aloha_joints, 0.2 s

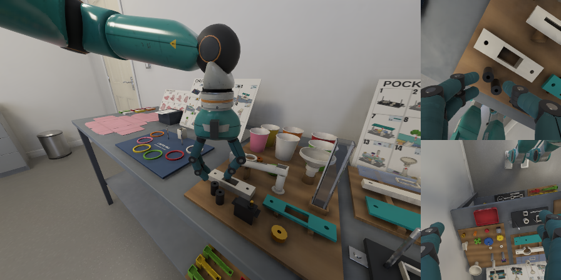R joints 99 103 -55 124 124 -106 -39, 284 -332 370, 0 0 -100, 0 100 0, 126, tips 0 -75 146, 12 74 147, -12 74 147. L joints 66 73 -68 124 -100 79 12, 366 245 72, 1 -1 -100, 59 -80 1, 32, tips 0 25 145, 12 -24 147, -12 -24 147. Torso joints 481. Base. Head 46 24. Camera 172 66 270, 64 66 -41, 72 -70 0
[1.159, 1.278, -1.181, 2.161, -1.753, 1.383, 0.215, 0.25, 0.000, 0.025, 0.145, 0.012, -0.024, 0.147, -0.012, -0.024, 0.147, 1.724, 1.805, -0.951, 2.170, 2.171, -1.857, -0.678, 1.00, 0.000, -0.075, 0.146, 0.012, 0.074, 0.147, -0.012, 0.074, 0.147, 0.481, 0.000, 0.000, 0.000, 0.800, 0.419]

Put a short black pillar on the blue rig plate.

[1.122, 1.258, -1.201, 2.137, -1.801, 1.355, 0.207, 0.26, 0.000, 0.025, 0.145, 0.012, -0.025, 0.146, -0.012, -0.025, 0.146, 1.724, 1.805, -0.951, 2.170, 2.171, -1.857, -0.679, 1.00, 0.000, -0.075, 0.146, 0.012, 0.074, 0.147, -0.012, 0.074, 0.147, 0.481, 0.000, 0.000, 0.000, 0.800, 0.419]
